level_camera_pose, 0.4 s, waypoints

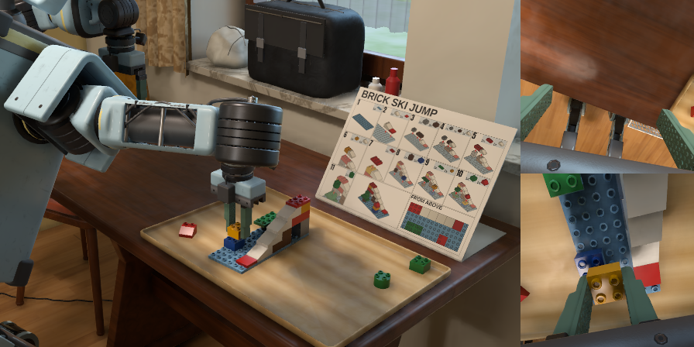R -35 648 1212, 1 100 0, 76 -1 -65, 31. L -321 466 1524, 0 100 0, 80 0 -60, 110. Base. Camera 711, 1 39 92, 100 -2 0
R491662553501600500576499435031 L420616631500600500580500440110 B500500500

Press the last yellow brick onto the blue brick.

R489664557500600500576500434000
